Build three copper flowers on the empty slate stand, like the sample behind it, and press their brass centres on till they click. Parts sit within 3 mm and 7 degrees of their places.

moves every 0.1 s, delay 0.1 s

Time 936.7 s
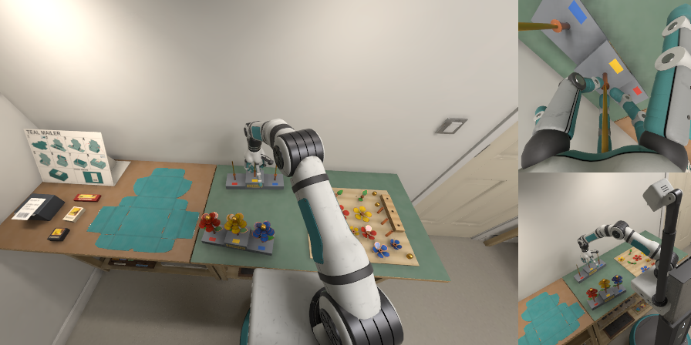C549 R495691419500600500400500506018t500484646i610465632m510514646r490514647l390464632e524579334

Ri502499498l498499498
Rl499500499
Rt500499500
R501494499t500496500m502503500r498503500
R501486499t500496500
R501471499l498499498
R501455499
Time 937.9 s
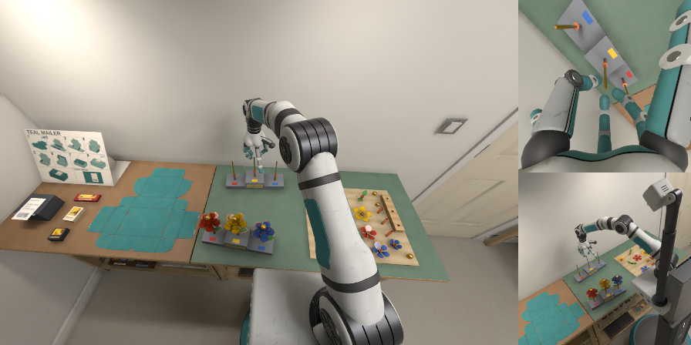C549 R498660419500600500400500508025t500479646i613463629m512516646r488517647l387463629e529564326

R539495491500509500500
R546509489500511500500
R549519489500512500500
R550523489500513500500
R550524489500512500500
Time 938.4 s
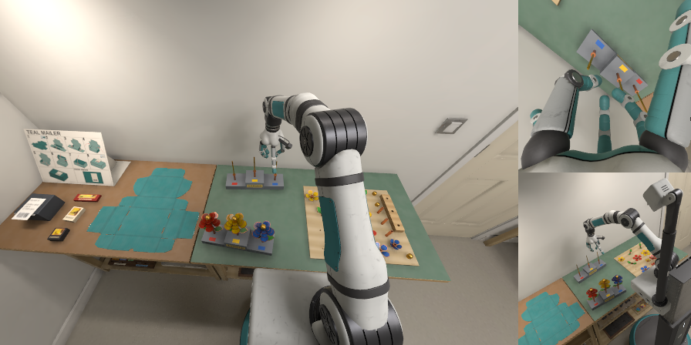C549 R520663414500600500404500527025t500479646i613463629m512516646r488517647l387463629e539557323

R550523489500512500500
R551524488500513500500
R551524488500513499500
R551524488500512499500
R550524489500512500500
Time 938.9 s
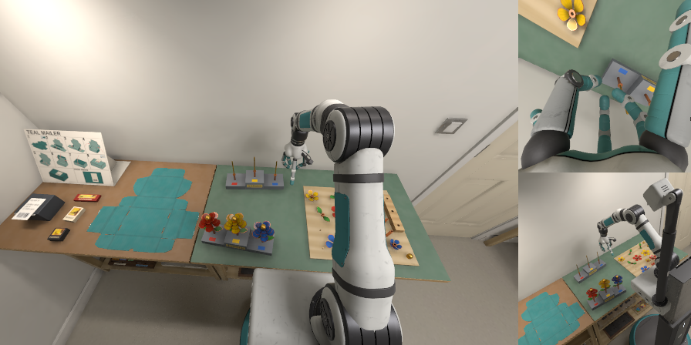C549 R549678408500600500414500551025t500479646i613463629m512516646r488517647l387463629e550557324

R551523489500513500500
R551523489500513500500
R550524488500512499500
R550524489500512499500
R550523489500512500500
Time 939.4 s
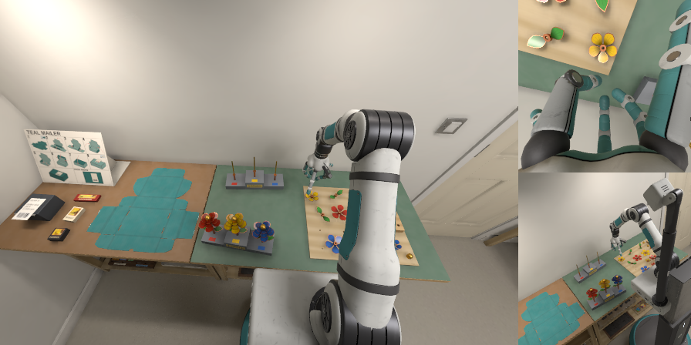C549 R574690403500600500426500568025t500479646i613463629m512516646r488517647l387463629e562562326

R551523489500512500500
R551524489500513499500
R546524490500512499500
R538524491501509500500
R525521493501506500500
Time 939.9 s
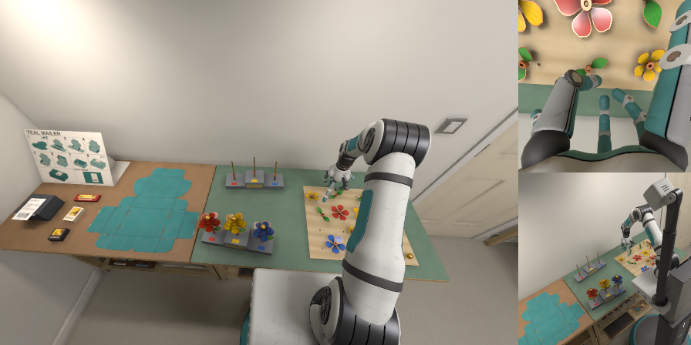C549 R599703398500600500443500582025t500479646i613463629m512516646r488517647l387463629e576571329

R512516497500503499500
R504510499500501499500
hold
hold
hold
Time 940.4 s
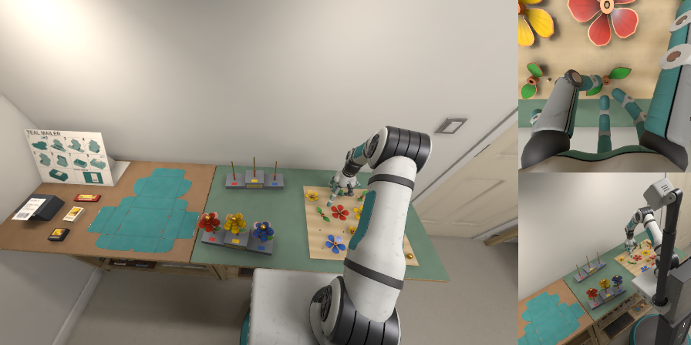C549 R605710397500600500447500585025t500479646i613463629m512516646r488517647l387463629e578575330

hold
R499499499
R498500499
hold
hold
hold
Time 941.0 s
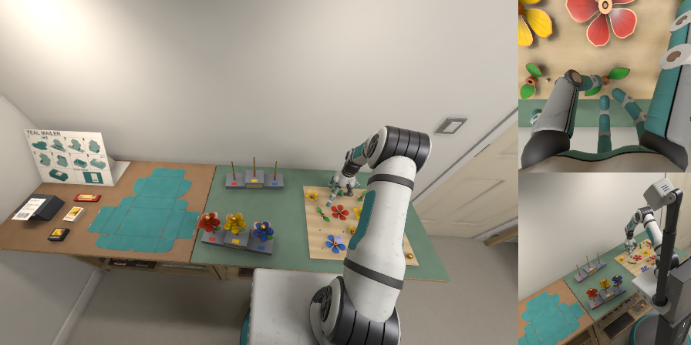C549 R604710397500600500447500585025t500479646i613463629m512516646r488517647l387463629e578575330

R500503499500501500500
R499507498500502500500
R499511498
R500512499
R500510499
R500506499
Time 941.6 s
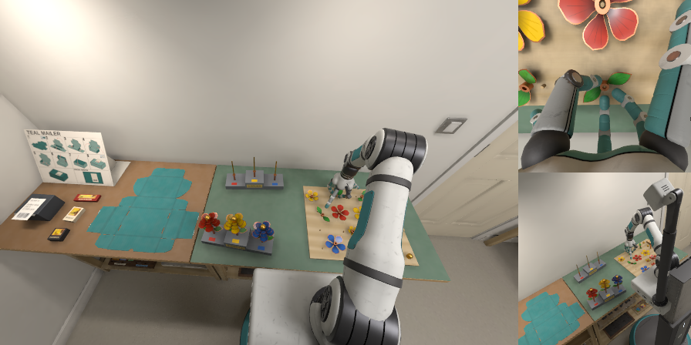C549 R604715397500600500448500586025t500479646i613463629m512516646r488517647l387463629e578578332

R500502499
hold
hold
Rt500503500m498498500r502497500
Rt500505500m497497500r503496500
Rm497496500r503496500
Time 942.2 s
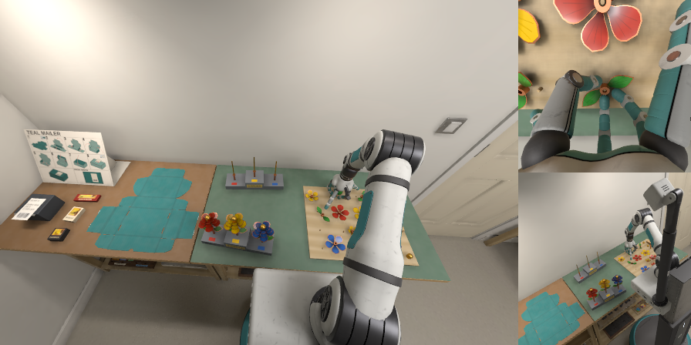C549 R604716397500600500448500586021t500482646i613463629m511515646r489515647l387463629e579579332

Rt500505500m497496500r504495500
Rt500504500m497496500
Rt500502499m499498499r502498498l501500501
Rt500505496i496501504m498496497r503496496l504501503
Rt500505497i494502505l507502506
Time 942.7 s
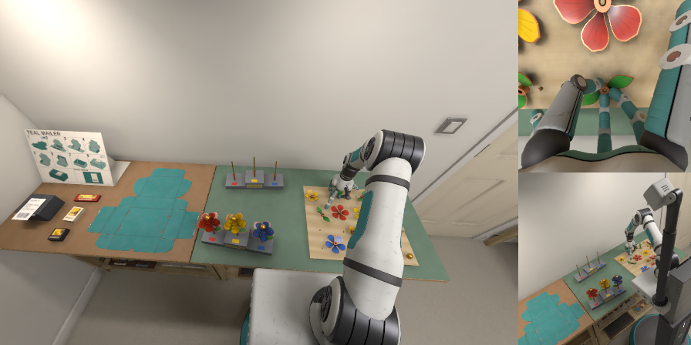C549 R604716397500600500448500586013t500486646i612464630m508512646r492511646l388463630e579579332

Rt500506497i494502505m497496498r503496498l506502505
Rt500505498i494502505l506502505
Ri494502505l506502505
Ri494502505l506502505
Rl506502504
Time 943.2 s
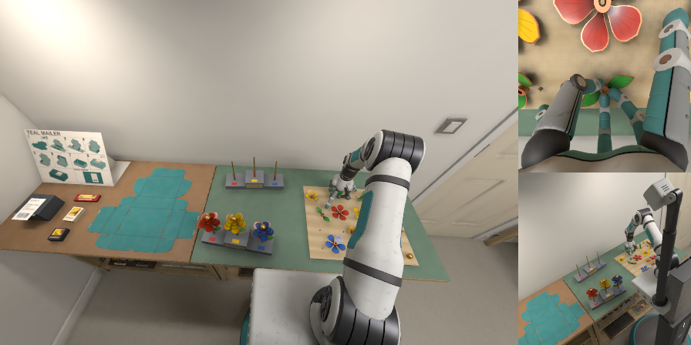C549 R604716397500600500448500586012t500486646i602467639m508511646r492511647l398467639e579579332

R500495499i499500501l502501501
R500488499
R497478500i501500499r502496498l502501501
R492468501500501500500l504501502
R483465504500504500500l505502503
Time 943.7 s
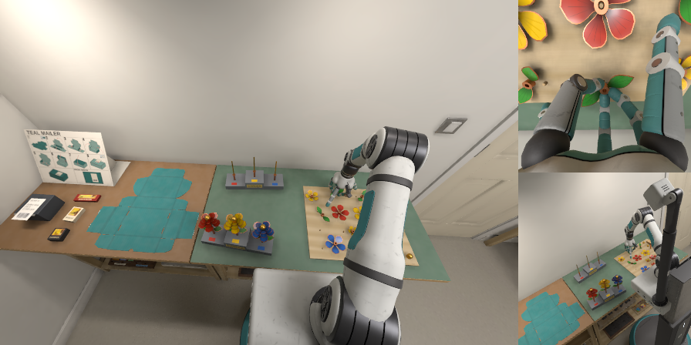C549 R602708397500600500449500586012t500486646i599468640m508511646r492511647l402468641e576573330

R470468507500506500500
R461470510500507500500
R457471511500508500500
R457471511500508500500
R457471510500508501500
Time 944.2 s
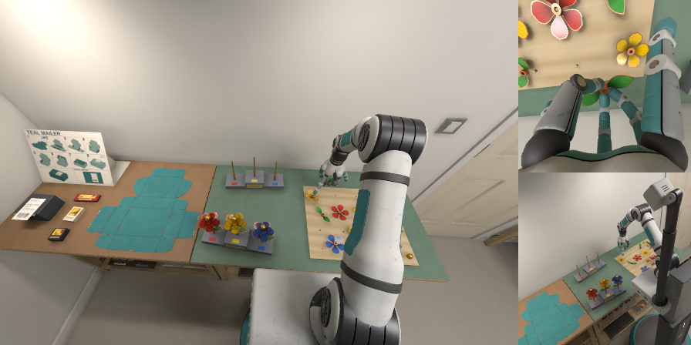C549 R583692403501600500461500592012t500486646i598468641m508511646r492511647l405469643e565563326

R457471511500508501500
R457471511500508501500
R458471511500508500500
R458471511500508500500
R458472511500508501500
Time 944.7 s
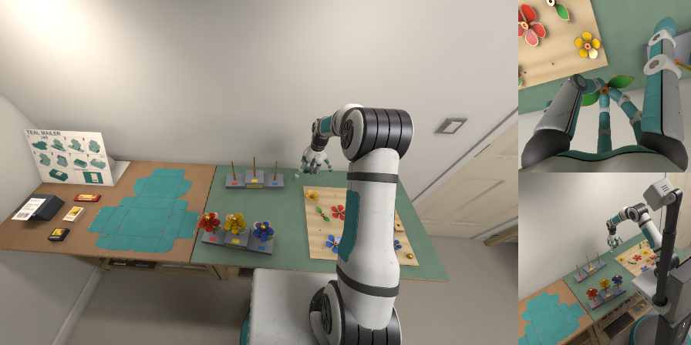C549 R559676409501600500476500597012t500486646i598468641m508511646r492511647l405470643e554558324

R458471511500508501500
R458471511500508501500
R458471511500508500500
R459475510500508500500
R462481509500508501500
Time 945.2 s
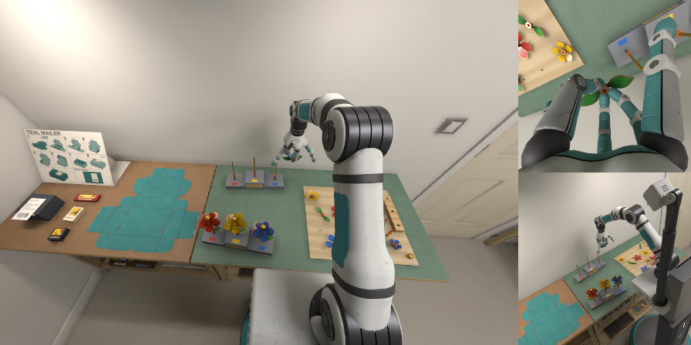C549 R536661416501600500491500600012t500486646i598468641m508511646r492511647l405470643e544557323

R468493508500507501500
R474508507500505500500
R481516504500503500500
R491515502
R498509500
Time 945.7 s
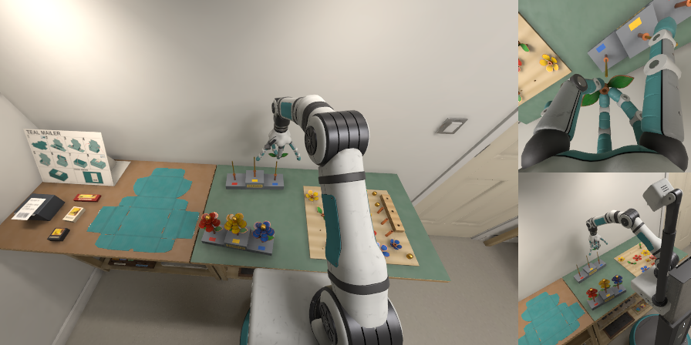C550 R523665419501600499499501600012t500486646i598468641m508511646r492511647l405470643e539562326

R501503499
hold
hold
Rt500506497m499496497r501496498l501500500
hold
